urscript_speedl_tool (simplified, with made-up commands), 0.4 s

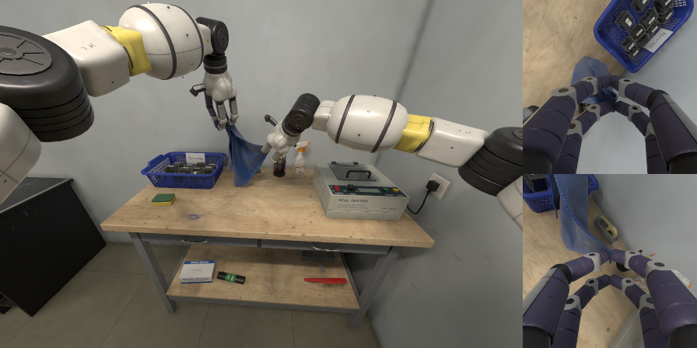R 56 318 831, -25 68 69, 61 -44 66, 0, tips 30 -11 235, 29 13 236, -29 9 234, -29 -10 235. L -178 177 845, -5 90 42, -60 -37 71, 0, tips 30 10 235, 29 -9 236, -29 -4 233, -29 23 233. Camera 558, 0 47 88, 100 0 0

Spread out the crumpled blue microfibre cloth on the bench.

right: speedl(in_tool([0.050, 0.222, -0.036, 0.33, -0.08, -0.74]), a=5)
right: rq_move(255)
right: set_thumb([0.000, 0.000, 0.000])
right: set_index([0.000, 0.000, 0.000])
right: set_middle([0.000, 0.000, 0.000])
right: set_ring([0.000, 0.000, 0.000])
left: speedl(in_tool([-0.043, 0.096, 0.083, -0.31, -0.02, 0.93]), a=5)
left: rq_move(254)
left: set_thumb([0.000, 0.000, 0.000])
left: set_index([0.000, 0.000, 0.000])
left: set_middle([0.000, 0.000, 0.000])
left: set_ring([0.000, 0.000, 0.000])
